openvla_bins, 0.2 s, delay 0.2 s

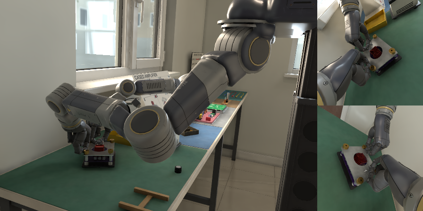R -219 143 959, -12 99 12, -69 1 -73, 0, tips 18 44 102, 21 50 105, 7 45 63, -10 43 56, -22 42 51. L -246 161 862, -5 98 21, -2 21 -98, 0, tips 12 -47 101, 21 -45 102, 6 -45 63, -11 -43 55, -22 -42 51. Base. Camera 386, 5 -98 -21

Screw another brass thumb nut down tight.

128 128 128 128 128 128 0 128 128 128 128 128 128 128 128 128 128 128 128 128 128 128 128 128 128 128 128 128 31 128 134 128 127 122 128 128 128 131 128 129 131 129 130 130 128 128 128
